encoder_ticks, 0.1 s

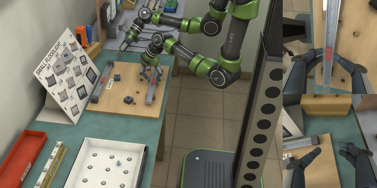R joints 6 6 91 -138 71 -106, 627 -209 92, 52 -6 -85, -12 -99 0, 44, tips 0 -31 145, 12 30 146, -12 30 146. L joints -36 -2 102 -18 -73 -143, 425 -3 65, -12 -3 -99, 99 -1 -12, 20, tips 0 15 143, 12 -23 146, -12 -22 147. Torso joints 755. Base. Camera 226 1437 1062, 14 -79 -60, -99 -17 0
2117,2120,3080,483,2854,842,44,0,-31,145,12,30,146,-12,30,146,1643,2028,3211,1845,1221,423,20,0,15,143,12,-23,146,-12,-22,147,755,0,0,2048

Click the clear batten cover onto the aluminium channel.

2117,2121,3078,483,2853,842,44,0,-31,145,12,30,146,-12,30,146,1636,2034,3200,1828,1218,433,5,0,-11,129,12,4,136,-12,5,136,755,0,0,2048
